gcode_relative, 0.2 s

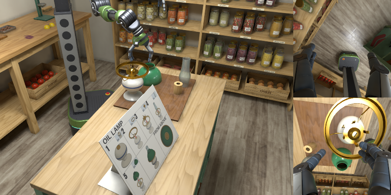R 309 -751 251, -3 -3 -100, -91 41 1, 84, tips 0 -51 145, 12 50 146, -12 49 147. L 718 220 256, 4 0 -100, 0 -100 0, 126, tips 0 75 145, 12 -74 147, -12 -74 147. Base. Camera 43 -2011 886, 19 80 -57, 97 -23 0

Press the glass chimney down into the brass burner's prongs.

T1 G91 G1 X46.2 Y7.7 Z2.6 A-8.2 B-1.6 C10.0 S84.4
